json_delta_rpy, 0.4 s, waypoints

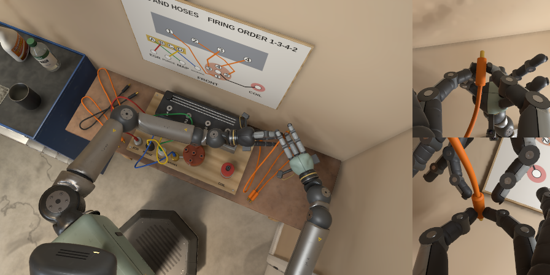R 781 -81 281, 41 90 -17, -26 30 92, 5, tips 0 -14 144, 23 77 145, 0 9 146, -23 89 140. L 763 -50 270, 70 -68 22, -26 3 96, 26, tips 0 23 145, 23 -103 129, 0 -21 147, -23 -99 133. Base. Camera 349 -110 1309, 20 22 -96, 73 -68 0

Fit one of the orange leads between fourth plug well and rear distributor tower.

{"right": {"position": {"x": -0.1, "y": 0.2, "z": 0.2}, "grip": 0.00, "thumb": {"thumb_x": 0.0, "thumb_y": 19.7, "thumb_z": -9.9}, "index": {"index_x": 0.0, "index_y": 0.9, "index_z": -0.1}, "middle": {"middle_x": 0.0, "middle_y": -26.2, "middle_z": -15.0}, "ring": {"ring_x": 0.0, "ring_y": -0.2, "ring_z": 0.3}}, "left": {"position": {"x": 0.0, "y": -14.8, "z": 0.3}, "rotation": {"roll": 0.1, "pitch": 0.0, "yaw": -0.1}, "thumb": {"thumb_x": 0.0, "thumb_y": -0.3, "thumb_z": -0.1}, "index": {"index_x": 0.0, "index_y": 0.0, "index_z": 0.1}, "middle": {"middle_x": 0.0, "middle_y": 0.1, "middle_z": 0.0}, "ring": {"ring_x": 0.0, "ring_y": -4.2, "ring_z": -4.0}}, "base": {"forward": 0.0, "left": -0.1, "turn_left": 0.0}}
